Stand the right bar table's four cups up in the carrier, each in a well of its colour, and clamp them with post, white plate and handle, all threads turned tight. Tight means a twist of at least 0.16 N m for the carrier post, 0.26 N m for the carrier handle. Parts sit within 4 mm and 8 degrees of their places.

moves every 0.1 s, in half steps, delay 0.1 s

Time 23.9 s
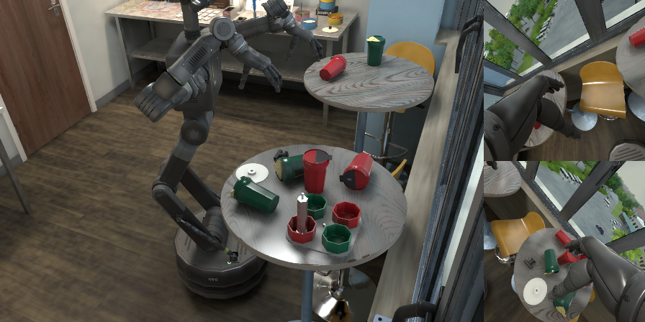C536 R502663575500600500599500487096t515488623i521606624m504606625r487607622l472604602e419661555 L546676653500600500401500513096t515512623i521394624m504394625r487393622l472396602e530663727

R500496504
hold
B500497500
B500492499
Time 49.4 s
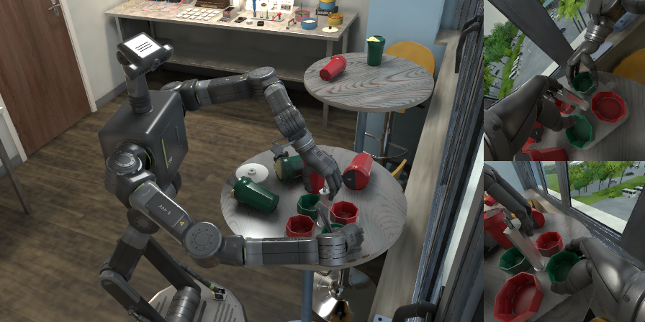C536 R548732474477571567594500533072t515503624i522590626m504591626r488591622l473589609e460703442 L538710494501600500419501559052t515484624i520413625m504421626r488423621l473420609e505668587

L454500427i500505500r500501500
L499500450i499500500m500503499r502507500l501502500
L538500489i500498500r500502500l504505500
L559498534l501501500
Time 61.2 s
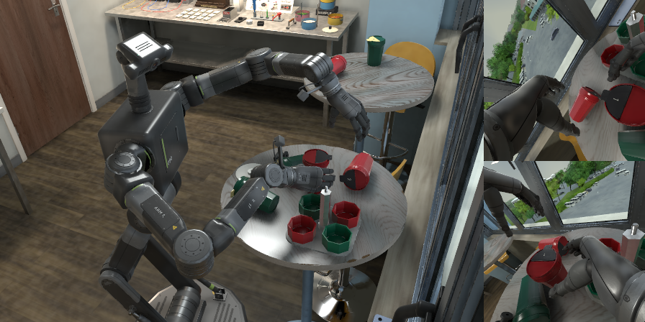C536 R540715526526553581595500469092t515493624i521601625m504600625r487601622l473597606e453704436 L567692546513597519429496571092t515507624i521399625m504400625r487400622l472400605e505664619

R502510518
R503518530500498498500
R507524538t500502500i500497500m500497500r500498500l500497502
R507524536t500504500i500495500m500495500r500496500l500495502e519518527
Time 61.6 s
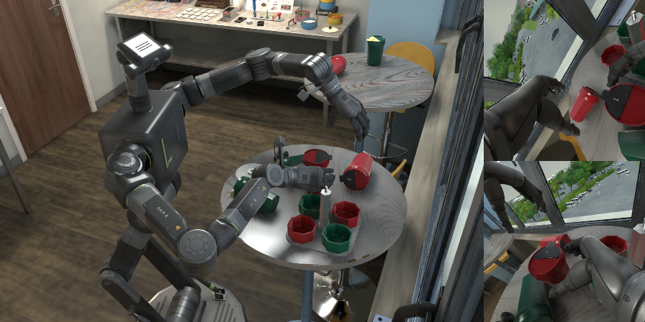C536 R541718530526553581595500470092t515493624i521600625m504600625r487601622l473597606e455706438 L567692546513597519429496571092t515507624i521399625m504400625r487400622l472400605e505664619

R507520532t500504500i500495500m500495500r500496500e517510522
R503510522t500504500i500495500m500495500r500496500l500497501e514508518
R502506514t500504500i500495500m500495500r500496500l500493501e508510512
R500502506t500504500i500495500m500495500r500496500l500492501e504504506
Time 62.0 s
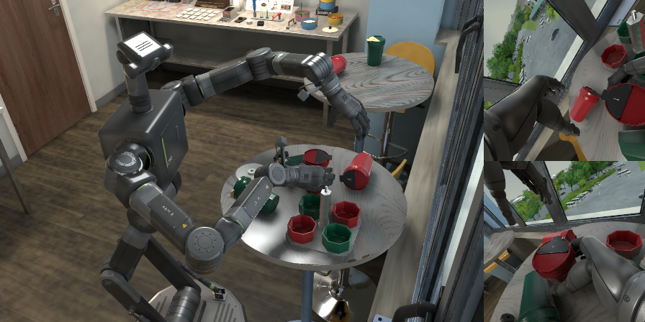C536 R543722536526553581595500470080t515499625i521593625m504594625r487596622l473591608e458709443 L567692546513597519429496571092t515507624i521399625m504400625r487400622l472400605e505664619

Rt500504500i500495500m500495500r500496500l500493500
Rt500503500i500495500m500495500r500496500l500495500
Rt500503500i500495500m500495500r500496500l500495500 L498498500
Rt500503500i500495500m500495500r500495500l500494500
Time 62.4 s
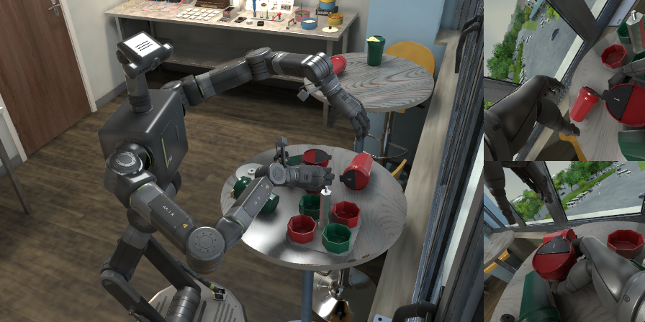C536 R543722536526553581595500470069t515503625i521587625m504587625r487591622l473581609e459709443 L567692546513597519429496571092t515507624i521399625m504400625r487400622l472400605e505664619

Rt500499500i500501500m500495500r500495500l500494500
Rt500503500i500498500m500499500r500494500l500504500
Rt501515500i500493500m500498500r500494500
Rt501526498i499487499m500495499
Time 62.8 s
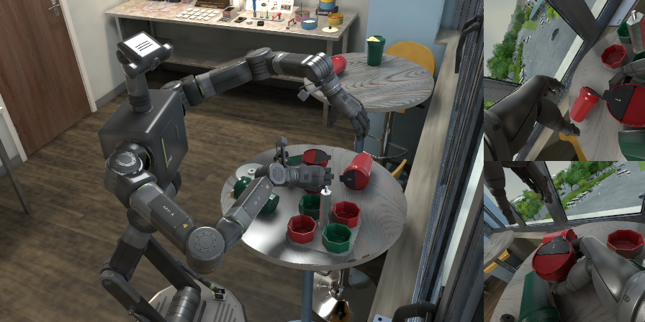C536 R543722536526553581595500470067t515503625i521586625m504585626r487584622l473579609e459709443 L567692546513597519429496571092t515507624i521399625m504400625r487400622l472400605e505664619

Rt501528498i499486499m500493499
Rt501528497i500484498m500491498r500496499
R498492500l500498500
R498484500i500484499
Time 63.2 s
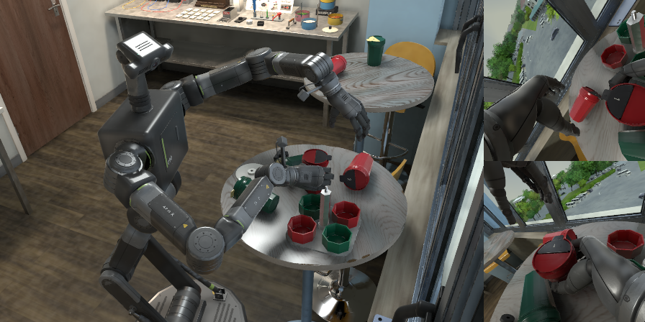C536 R543722536526553581595500470064t516505625i521585625m504584625r487583622l473582609e459709443 L567692546513597519429496571092t515507624i521399625m504400625r487400622l472400605e505664619

R492468494500508502500t500528497r501496500
R481448479502520508500
R469434461502530512500
R457432447502534514500e491462476
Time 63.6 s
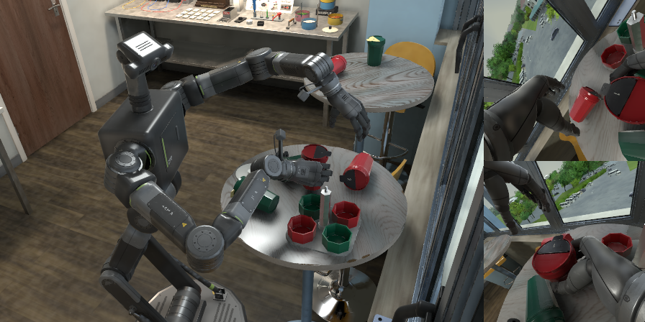C536 R541715533531553579592503461064t515505625i521585625m504584625r488583622l473580609e459707443 L567692546513597518429496571092t515507624i521399625m504400625r487400622l472400605e505664619

R450438435500536512500e483458470 L500504498498498498500
R446448427498538510500e479460469 L504516494496492496500
R446458419498538508500e469466463 L514536486492482494500
R450470415496538504500 L527562477488472492500
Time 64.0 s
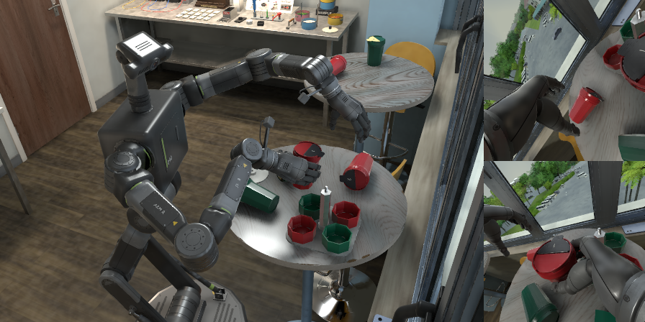C536 R531703519547557568578510438064t515505625i521585625m504584625r488583622l473580609e455699437 L568695545514597517426499568092t515507624i521399625m504400625r487400622l472400605e505665619

R458482409494538500500 L533582469496466490500
R468494407492538494500 L533592465516468486500
R478508407492538490500e459502473 L525582469530476487500
R490520410492540488500e466508481 L515566480534484489500
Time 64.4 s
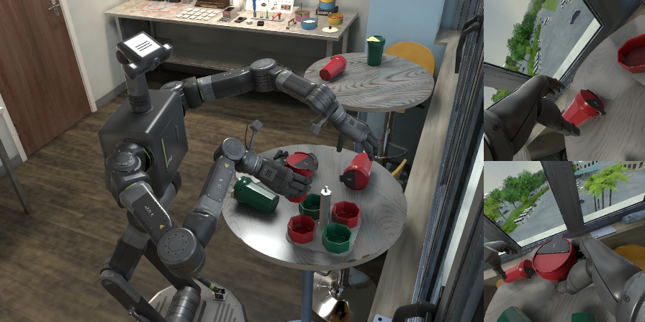C536 R524700499565558550558506419064t515505625i521585625m504584625r488583622l473580609e447696430 L575712539517595525413503550092t515507624i521399625m504400625r487400622l472400605e507671611

R498526424494536488500e474514487 L508546496526490493500
R503530448494528490500 L504528506
R507528472496520492500 L502512510502500498500
R504518492 L500502508
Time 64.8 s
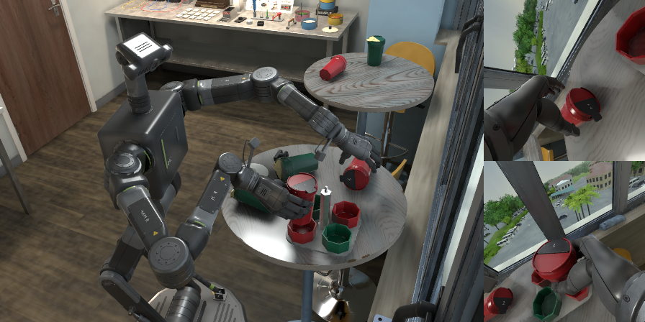C536 R525706484578554531538498407064t515505625i521585625m504584625r488583622l473580609e442699426 L578721538519590539411499545092t515507624i521399625m504400625r487400622l472400605e508674600

R500510500
hold
hold
hold
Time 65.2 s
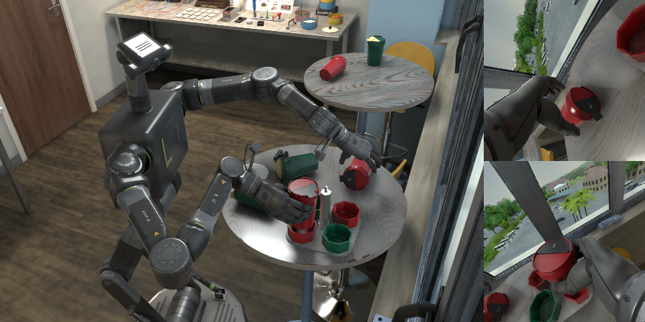C536 R526709483580553529536498407064t515505625i521585625m504584625r488583622l473580609e441701427 L578721538520590539411500545092t515507624i521399625m504400625r487400622l472400605e508674600

R498498502
hold
hold
R498498506 L498498506
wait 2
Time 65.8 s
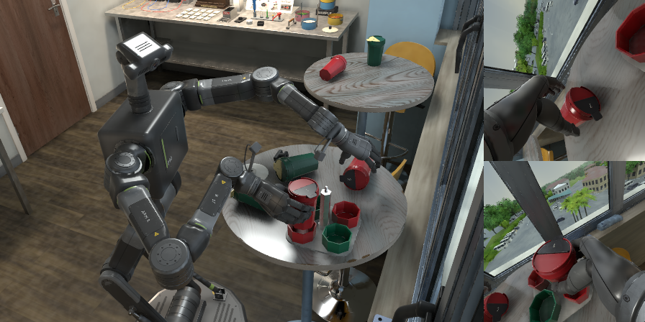C536 R526709483580553529536498407064t515505625i521585625m504584625r488583622l473580609e441701427 L578721539520590539411500545092t515507624i521399625m504400625r487400622l472400605e508674600

Rt499527497r500496500
hold
hold
R498504504 L502506508
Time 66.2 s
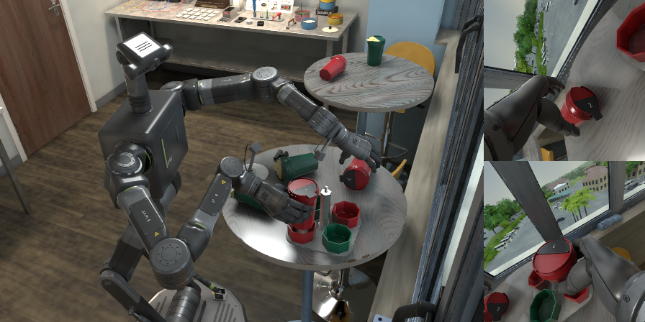C536 R526709483580553529536498407064t514505624i521585625m504584625r487584622l473580609e441701427 L578721539520590539411500545092t515507624i521399625m504400625r487400622l472400605e508674600

R498512502 L504516512
R498524502 L506528516
R498530502 L506534518502500498500t500497500i500503500m500503500r500501499l500502501
R498532504 L506534518t500495500i500506500m500505500r500504499l500504502
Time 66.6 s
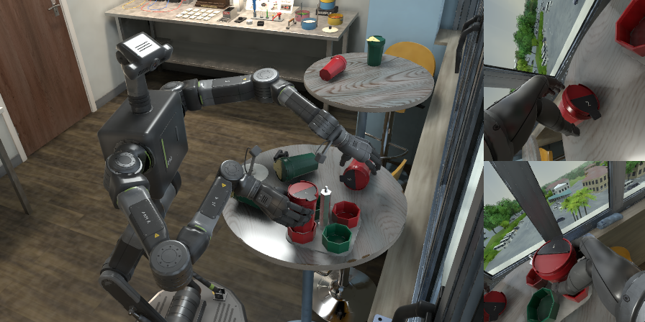C536 R526713483580553529536498407064t514505624i521585625m504584625r487584622l473580609e441703427 L579726541520590539411500545092t515507624i521400625m504400625r487400622l472400605e508676602

R498530502 L506530516m500505500r500504500
R498528502e496508502 L504522512t500496500i500505500m500505500r500506500l500504502
R498520502t501528497m500492499 L500512508t500496500i500505500m500505500r500506500l500504502
R498514502 L498504506t500495500i500505500m500505500r500505500l500504502
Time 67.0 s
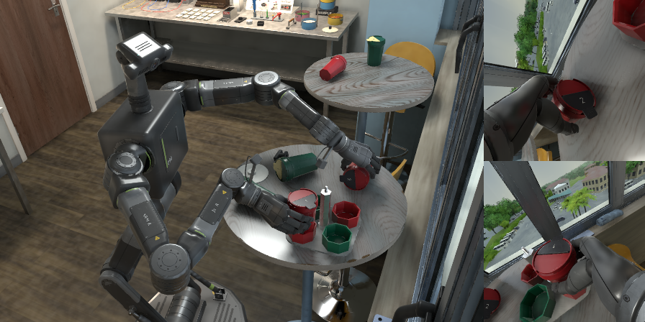C536 R526719483580553529536498407064t514505624i521585625m504584625r487584622l473580609e439706427 L580732543520589540411500545079t515501625i521407625m504406625r487406621l472405607e508680603

R498508502 Lt500496500i500505500m500505500r500505500l501504501
R498502502 Lt500496500i500505500m500505500r500505500l501505501
Lt500496500i500505500m500505500r500505500l500504500
Lt500499500i500501500m500505500r500505500l499501499
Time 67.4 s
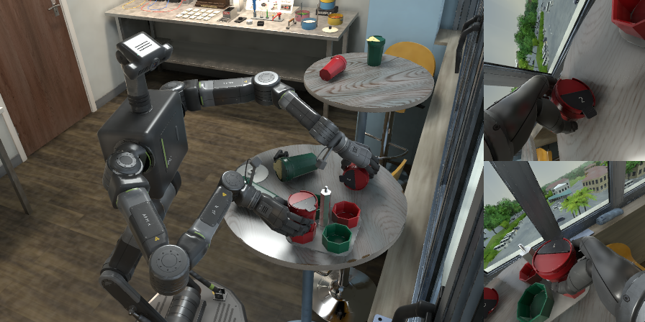C536 R526721483580553529536498407064t515505624i521585625m504584625r487584622l473580609e439707427 L580732544520589540411500545068t515496625i521413625m504413625r487413621l474414610e508680604

Lt500501500m500505500r500505500l499499499
Lt500490500i500505500m500501500r500504500l499500498
Lt500479499i500511500m500503499r500502500
Lt501470497i500514499m500505499r500503500
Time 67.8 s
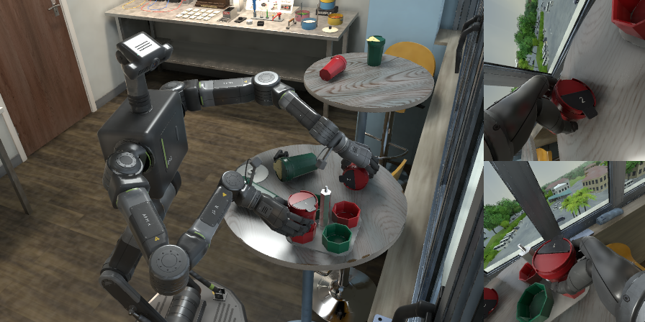C536 R526721483580553529536498407064t515505624i521585625m504584625r487583622l473580609e439707427 L580732544520589540411500545066t516496624i521414625m504415625r487417621l473418610e508680604

Lm500506499
Lt501472497i499516499m500508499l500502500
Rt500514500i500492500m500496500r500498500 L500492502
Rt500501500i500500501m500499500r500499500 L500484502t500472497
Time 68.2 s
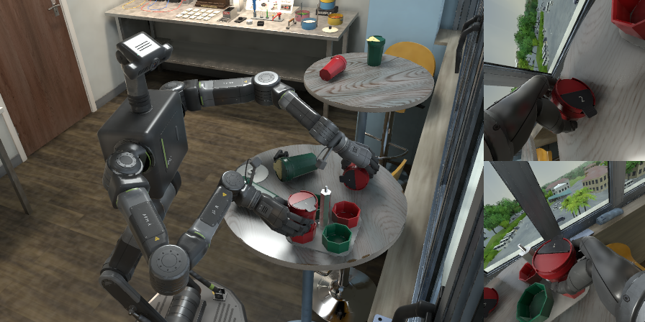C536 R526721483580553529536498407064t515505624i521585625m504584625r487583622l473580609e439707427 L580732544520589540411500545065t516494624i521414625m504415625r487416622l472418609e508680604

Rt500499500i500501500m500501500r500501500l500501500 L494468492490500504500e500484500
Rt500499500i500501500m500502500r500502500l500502500 L487454476476500511500e498480506
Rt499499500i500502500m500502500r500503500l500503500 L481442461463502519500
Rt499498500i500503500m500503500r500503500l500504500 L477440453457502523500
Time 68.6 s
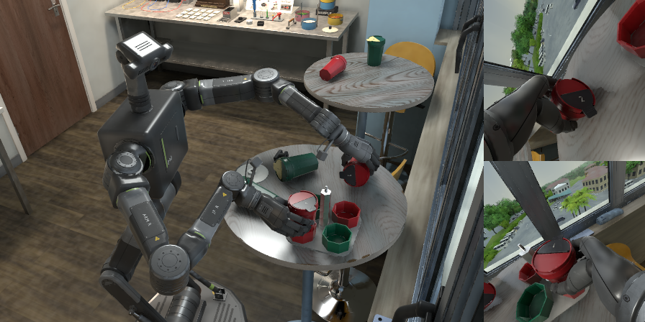C536 R526721483580553529536498407069t516503624i521587626m504586625r487585622l472582609e439707427 L579726540515594530411500545065t516494624i521414625m504415625r487416622l472419609e508677604

Rt499494500i500508500m500509500r500510500l500511499 L475440451453502525500
Rt500496500l500513497 L477444451451502527500
R494494500t500498500 L479450455449502527500
R488490498 L481454457449502525500
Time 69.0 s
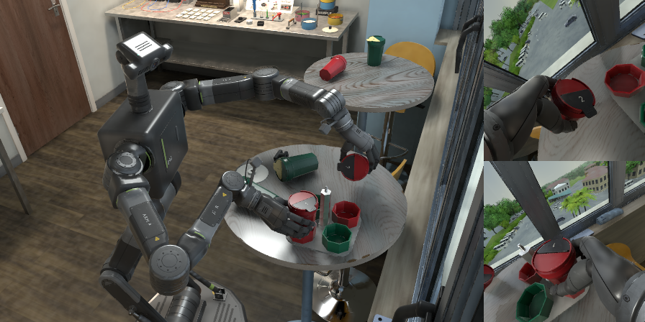C536 R526721483580553529536498407082t515498624i521595626m504595625r487595622l472594607e439707427 L574714528497600497412499547065t516494624i521414625m504415625r487416622l472419609e508677605

R474480493498500502500 L483458462449500527500
R456468487498498502500 L483466462449500527500
R451456479492490508500t500495500i500505500m500505500r500506500l499507497 L481476459449498525500e502532506
R453444473483476522500 L479484453449496525500e500540504
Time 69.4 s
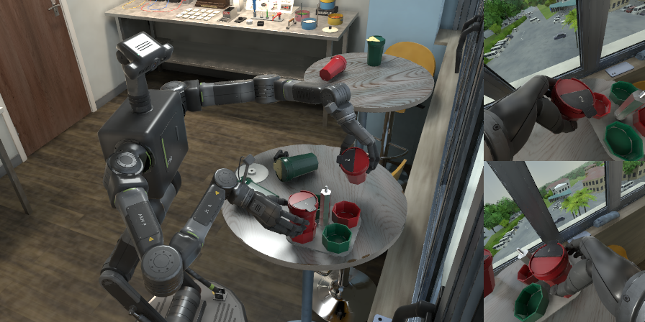C536 R519717481579554529537497407083t515498624i521596626m504596625r487596622l473594607e435705424 L570706517479590461412500547065t516494624i521414625m504415625r487416622l472419609e509682606

R463438475477464529500 L475492445449496525500e500548496
R474444485477458529500 L472504437451496523500
R484450498477454525500 L472506437455496519500
R486460508479450523500 L475518447464496517500
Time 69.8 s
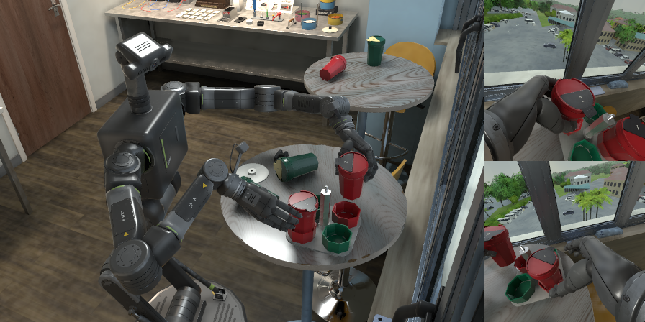C536 R512706476558573537560493420092t515493624i521600626m504600625r487601622l472601604e424692418 L564705504467566432411501545065t515494624i521414625m504415625r487416622l472419609e508691606

R486466516479448521500 L483518466476498511500
R485470524480446517500 L490516488
R483474530480444513500e504478500 L496508500496500500500
R483480534480444511500e510482500
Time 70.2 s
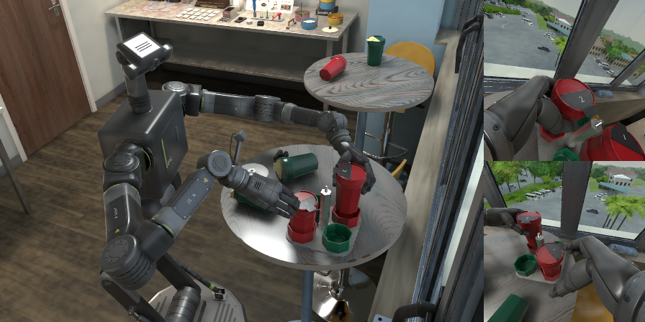C536 R508700479531585542586494450092t515493624i521600626m504600625r487601622l472601604e420687417 L561708497464553423410501543065t515494624i521414625m504415625r487416622l472419609e507701604

R483486538480446507500e518490504
R481490544480444505500e522494507 Le500498498
R481496548480444503500e524492507 Lt499472497i500516499
R479500551480444501500e534498511
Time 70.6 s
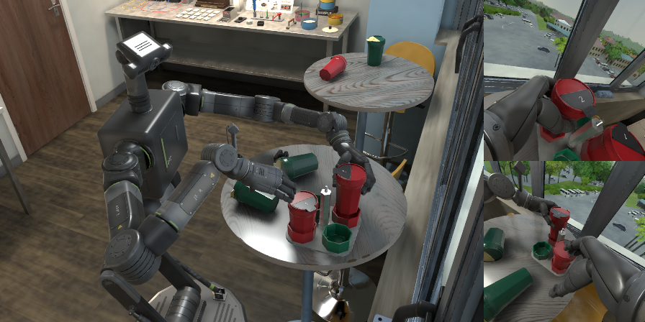C536 R504698487510592537599494488092t515493624i521600626m504600625r487601622l472601604e423684418 L561708497464553423410502543065t515494624i521414625m504415625r487416622l472419609e507701604

R477502555478446497500e538500513
R476510559478446495500e540500515
R476514563478448493500
R474522567476448493500
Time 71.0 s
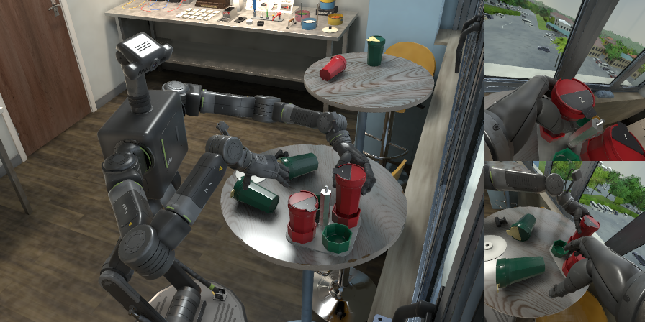C536 R499700498499597524596494528092t515493624i521600626m504600625r487601622l472601604e431683420 L561708497464553423410502543065t514494624i521414625m504415625r487416622l472419609e507701604

R472528569474450489500
R470534571474452487500
R470542573474454485500
R470548575474458483500
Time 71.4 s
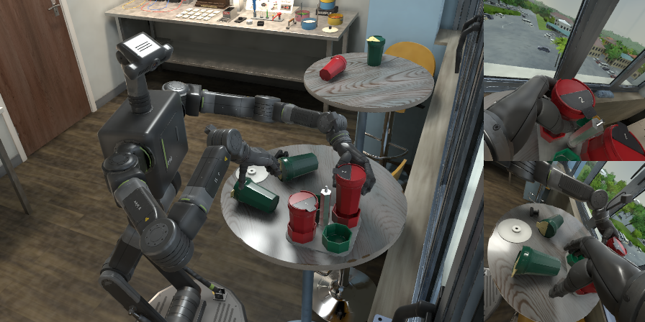C536 R494706511501600505579496561092t515493624i521600626m504600625r487601622l472601604e441683425 L561708497464553423410502543065t514494624i521414625m504415625r487416622l472419609e507701604

R474552565478464485500
R481550552482472488500 Lt502472497
R487540534488482490500 L498498502
R494526516494492494500
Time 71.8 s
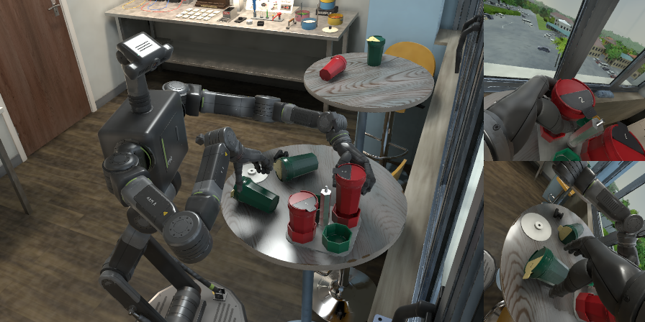C536 R490717523512599492561499579092t515493624i521600626m504600625r487601622l472601604e452686432 L561708497464553423410502543065t515494624i521414625m504415625r487416622l472419609e507701604

R498514502
hold
hold
hold
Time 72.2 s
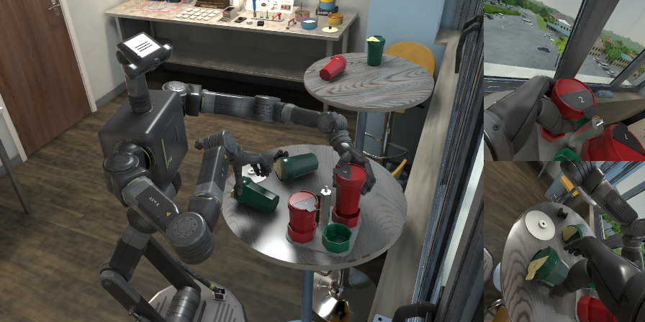C536 R490720524514599490560499580092t515493624i521600626m504600625r487601622l472601604e454688433 L561708497464553423410502543065t515494624i521414625m504415625r487416622l472419609e507701604

hold
R498506502 L496504502
R500518500 L496514500
R502530496500500502500 L496524500
R504538496t500503500i500498500m500498500r500498500l500498501e492516496 L496530500
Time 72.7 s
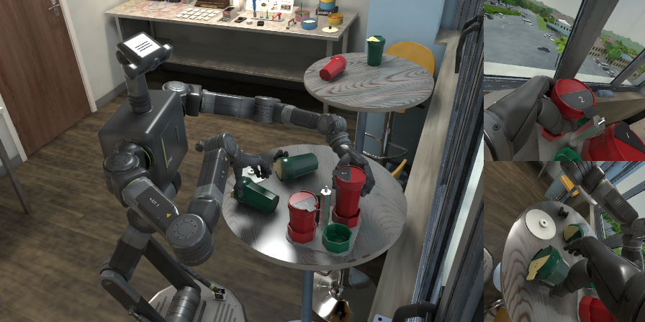C536 R490723523513599491560499580092t515493624i521600626m504600625r487601622l472601604e453689433 L561711497464553423410502543065t515494624i521414625m504415625r487416622l472419609e507702604

R504538496t500505500i500496500m500495500r500496500l500496502 L496532500
R502534498t500505500r500496500 L498530502
R500524498t500504500i500497500m500495500r500496500l500497501 L498528502
R500514500t500505500i500497500m500495500r500496500l501496502 L496520502
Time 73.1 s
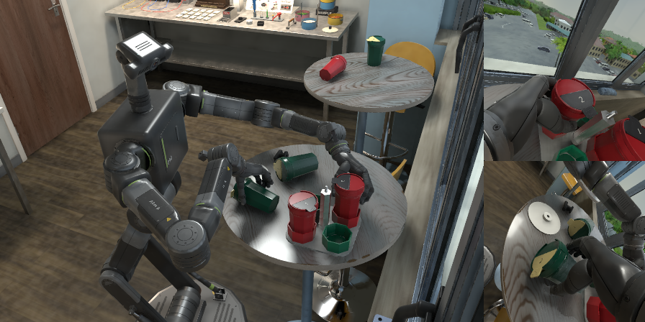C536 R491731522512599491560500580082t515498624i521596626m504595625r487597622l472597606e452693432 L561718497464553423410502543065t515494624i521414625m504415625r487416622l472419609e506706604

Rt500505500m500495500r500496500l500498501 L496512502
Rt500504500i500497500m500495500r500496500l500496502 L498506502
Rt500504500m500495500r500495500l500495502
Rt500504500i500497500m500495500r500495500
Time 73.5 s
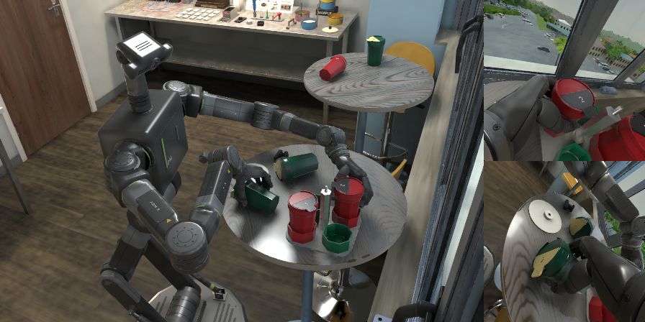C536 R491732522513599491560500580072t515504624i521592626m504589625r487592622l472592608e451694432 L561721497464553423410502543065t515494624i521414625m504415625r487416622l472419609e505708604

Rt500504500m500495500r500495500l500495501
Rt500499500i500497500m500501500r500495500
Rm500501500r500495500l500497500
Ri500497500r500495500l500497500
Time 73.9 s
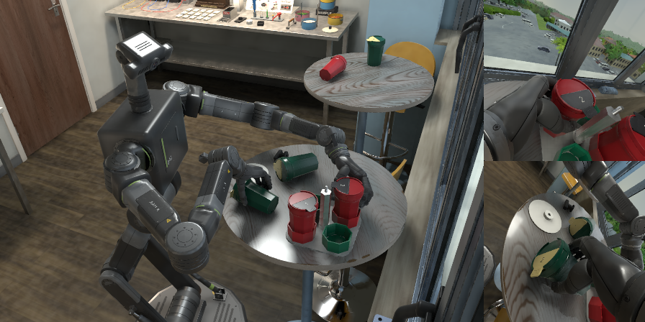C536 R491732522513599491560500580069t515505624i521589626m504588626r487586622l472586610e451694432 L561721497464553423410502543065t515494624i521414625m504415625r487416622l472419609e505708603

Rr500501500l500496500
Ri500497500
Ri500502500r501500500l500499500
Rt500511500i500497500m500497500r500499500l500503500
Rt500521499i500491500m500494499r500498500
